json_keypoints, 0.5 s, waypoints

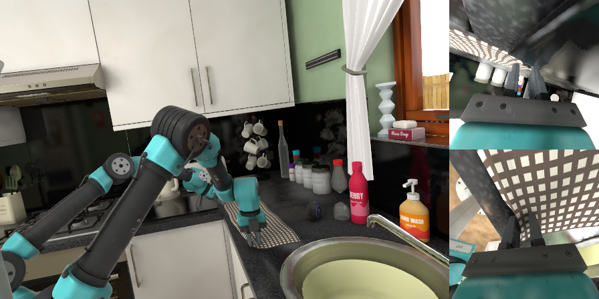R 604 -308 17, 1 0 -100, 69 -72 0, 20. L 890 41 30, 58 -41 -70, 42 89 -17, 20. Camera -161 -808 488, 79 59 -14, 58 -80 -13
{"right": {"points": [603.1, -308.4, 137.3, 590.2, -294.1, 17.2, 617.6, -322.7, 17.4]}, "left": {"points": [820.6, 90.3, 113.9, 898.8, 58.6, 26.3, 881.9, 23.1, 33.1]}}

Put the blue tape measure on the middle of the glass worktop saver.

{"right": {"points": [584.6, -291.1, 142.3, 571.5, -276.8, 22.2, 598.9, -305.3, 22.4]}, "left": {"points": [827.9, 113.9, 118.9, 906.2, 82.5, 31.3, 889.4, 46.9, 38.1]}}
